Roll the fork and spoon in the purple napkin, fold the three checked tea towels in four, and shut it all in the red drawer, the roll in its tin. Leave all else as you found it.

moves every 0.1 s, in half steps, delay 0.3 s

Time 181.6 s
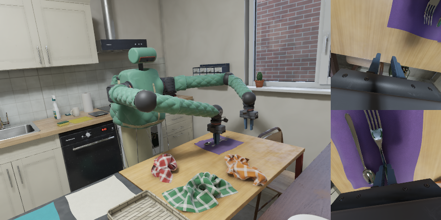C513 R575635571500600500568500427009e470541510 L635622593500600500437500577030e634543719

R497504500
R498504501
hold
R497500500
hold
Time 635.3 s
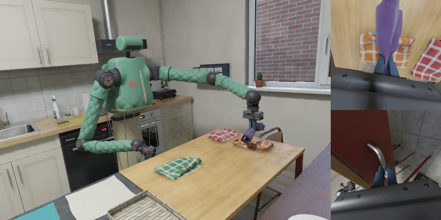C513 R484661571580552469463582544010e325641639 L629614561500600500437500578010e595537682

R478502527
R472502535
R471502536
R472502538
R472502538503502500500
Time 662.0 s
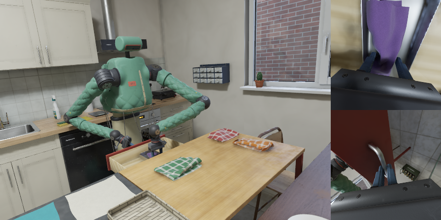C513 R432661633581552472463582544010e278600701 L472668599500600500418500442056e571584671

L500466503
L501464502
L501464502
L500462500
L500452497500498500500
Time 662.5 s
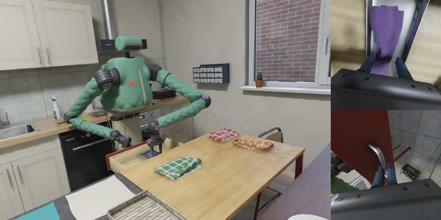C513 R432661633581552472463582544010e278600701 L472659599500600500418500442056e573581671

L500442494500496500500
L499436493500494500500e507472486
L498438491e507470483
L499438490500496500500e505472485
L501440492500494500500e505474488
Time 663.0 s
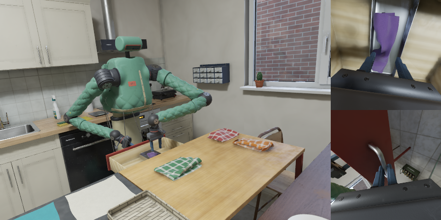C513 R432661633581552472463582544010e278600701 L472648598500600500419500441056e574577669

L500446494
L500456494500498500500
L500466497500498500500
L500474497
L500486500
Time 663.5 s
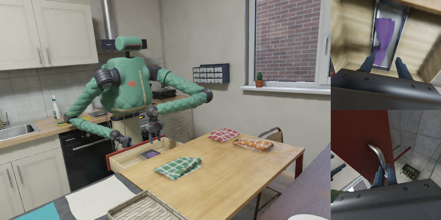C513 R432661633581552472463582544010e278600701 L472633595500600500422500438056e576569666

hold
hold
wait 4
L504496486497498500500
L506494468
L507492451497498497500
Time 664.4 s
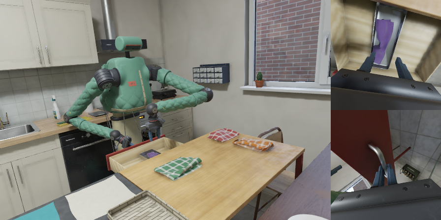C513 R432661633581552472462582544010e278600701 L472628594500600500422500437056e576567665

L508492440496500495500
L512490423495498497500e480482462
L515488407493498495497e476476454
L516486400493498495500
L514486400492498494500
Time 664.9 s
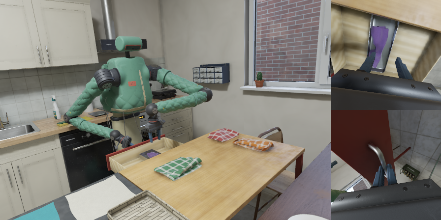C513 R432661633581552472462582544010e278600701 L473627584501600498423500436056e573566660

L515486399492498494500
L515486399492498494500e462480451
L516486400490498495500e461480452
L515486402490498495500e458480452
L516486400493498495500
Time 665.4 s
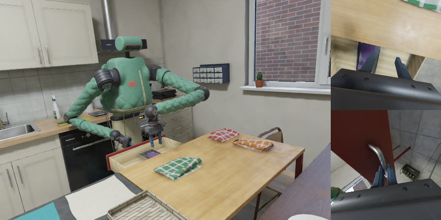C513 R432661633581552472462582543010e278600701 L477625557506600493424500435053e565561648

L516486400493498495500
L515486399492498494500
L515488402492498494500
L515498417e445490458
L517512432e450496467
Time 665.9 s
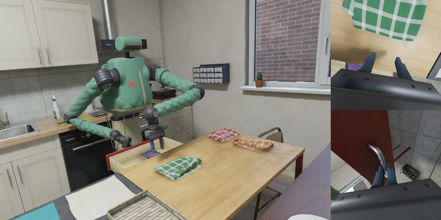C513 R432661633581552472462582543010e278601702 L481622529510599487426499433053e553556635

L520518438e447502467
L520520440
L518518439
L517518443
L511520464
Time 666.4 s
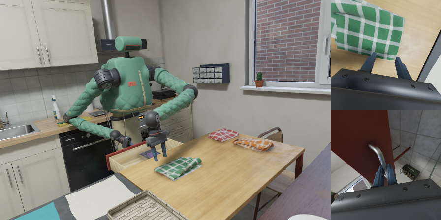C513 R432661633581552472462582543010e278600702 L485623508513598485426499432053e539554625

L504520489
L503520500
L504518502
L501518502
L501518502
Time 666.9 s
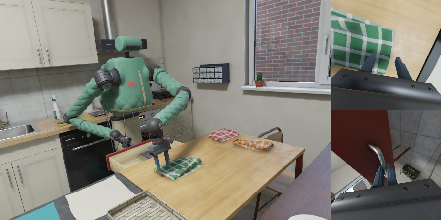C513 R432661633581552472462582543010e278601702 L489630494513598485426499432053e528556619

L501516502
L501512502
L500508503e485500495
L500504503
hold
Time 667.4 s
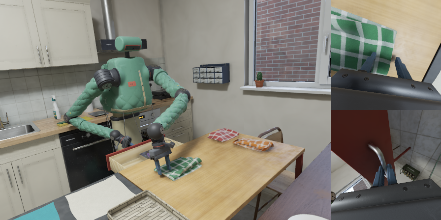C513 R432661633581552472462582544010e278601702 L489635494513598484426499433053e526559619

L500498503
hold
hold
hold
hold
hold
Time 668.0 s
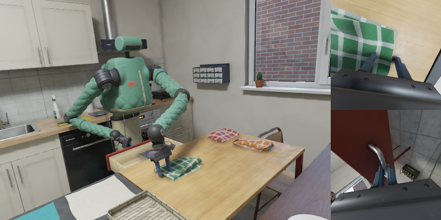C513 R432661633581552472462582544010e278600702 L489637494513598484426499432053e525559619

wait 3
L500498503
L500500503
L501502502
L503500503500500500493
L502498506
L505498506498500501490
L507498508
L507500508499500498494
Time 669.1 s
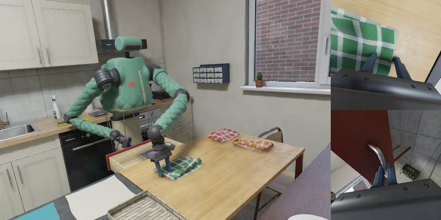C513 R432661633581552472463582543010e278600702 L490638494513598484426499432046e525559619

L505500509
L504500507500500500494
L507500508
L507502508498500501494
L507502508
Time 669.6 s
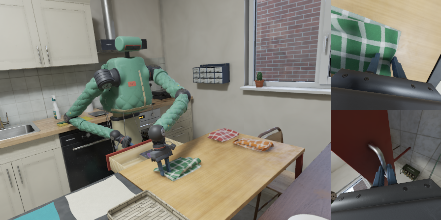C513 R432661633581552472463582544010e278600702 L491638495514598484426499433028e527559620

L507500508500500500493
L507502508
L507502508500500500493
L505500509
L505500509500500500494
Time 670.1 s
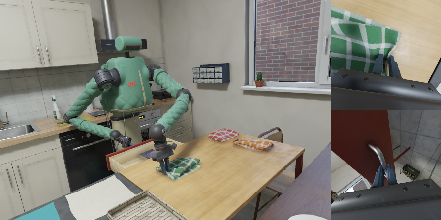C513 R432661633581552472463582544010e278601702 L492638495513598483426498433017e529560621

L507502508500500500494
L507502508
hold
hold
hold
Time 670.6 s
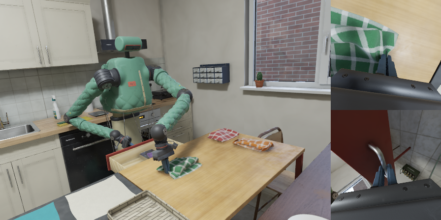C513 R432661633581552472463582544010e278600702 L493638497513598483426498433003e530560622

hold
hold
L500496503500500500505
L501498504
L504500505500500500510
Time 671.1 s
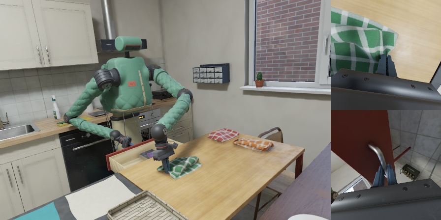C513 R432661633581552472463582544010e278601702 L493638497513598483426498433003e531560622

hold
L501500504500500500514
L501498504
L501498504502500499513
L501496504
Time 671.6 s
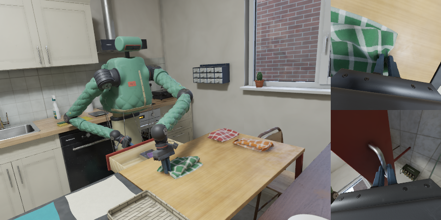C513 R432661633581552472462582544010e278600702 L493638497513598483426498433022e531560622

L500494503
L501486504
L502476506
L504470507
L501470507
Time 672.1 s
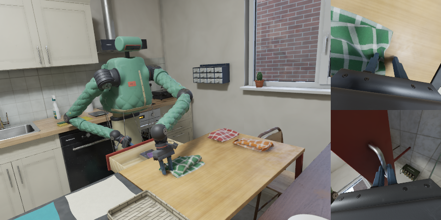C513 R432661633581552472462582544010e278600702 L493638497514598484426500433039e531560622

L501472507
L502470509500502500497
L510468526500502500497
L518466548500502500500e549488526
L523468560500504500500e557488532
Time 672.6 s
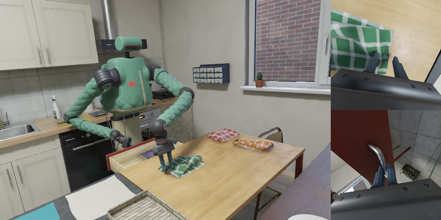C513 R432661633581552472462582544010e278600702 L494631498514598484426499433039e534557623

L521470561501504502496e554492535
L520470559501502502500e550490533
L519468558502502499500
L517470549502504499500
L513478542
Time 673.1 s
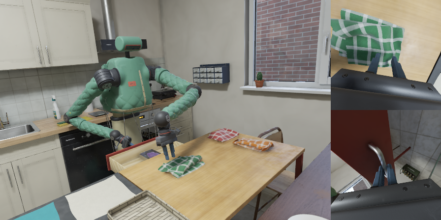C513 R432661633581552472463582544010e278600702 L498624509513598484424499435032e548554630

L511482533
L510486526500502500497
L505492514
hold
hold
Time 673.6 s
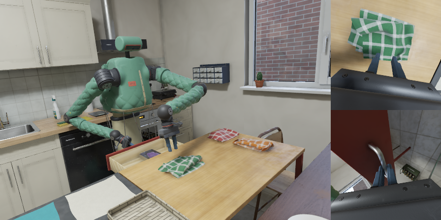C513 R432661633581552472462582544010e278600702 L503618522513598484423500436032e559551638

hold
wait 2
L502502509501500502497
L506508516504500505493
L508516522507498505500
L508518525507498505492
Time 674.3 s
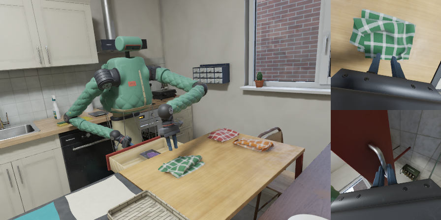C513 R432661633581552472462582544010e278600702 L503617523513598484422500437029e560551639

L508524530508500506500
L513530536509500508494e510520518
L514534541511500509500e511520519
L513532539511500509493
L513532539511500509500
